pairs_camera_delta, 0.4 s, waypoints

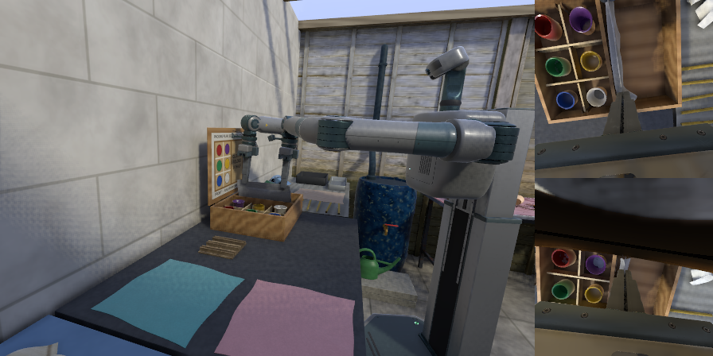R -101 12 1216, -11 97 21, 30 -17 94, 2. L 71 30 1166, -11 97 21, 30 -17 94, 2. Base. Camera 409, 4 -98 -19

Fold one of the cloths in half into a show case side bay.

R: position x=+3 y=+26 z=+20 rotation rx=-0.2 ry=+0.4 rz=+0.1 grip=-2 | L: position x=+4 y=+26 z=+20 rotation rx=+0.0 ry=+0.4 rz=+0.2 grip=-2 | base forward=+0 left=+0 turn_left=+0.0
